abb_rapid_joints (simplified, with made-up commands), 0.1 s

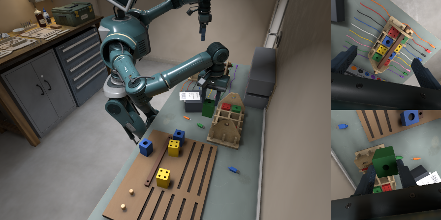R joints 81 67 -59 86 -95 113 130, 456 -445 1092, -1 1 -100, -92 40 1, 43. L joints 110 28 -87 88 -72 103 -118, 468 110 1163, 0 0 -100, 0 100 0, 110. Torso joints 425. Base. Camera 322 -1100 1599, -6 76 -65, 100 5 -3
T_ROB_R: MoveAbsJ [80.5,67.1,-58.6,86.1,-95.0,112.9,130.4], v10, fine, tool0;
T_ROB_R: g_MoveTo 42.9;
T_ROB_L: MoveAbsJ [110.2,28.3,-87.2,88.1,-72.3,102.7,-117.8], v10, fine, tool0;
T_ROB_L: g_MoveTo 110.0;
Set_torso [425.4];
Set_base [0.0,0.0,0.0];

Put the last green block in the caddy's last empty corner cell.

T_ROB_R: MoveAbsJ [87.0,59.0,-67.5,77.6,-95.9,109.4,128.7], v400, fine, tool0;
T_ROB_R: g_MoveTo 33.3;
T_ROB_L: MoveAbsJ [110.2,28.4,-87.2,88.1,-72.3,102.7,-117.8], v10, fine, tool0;
Set_base [-0.1,-0.2,0.0];
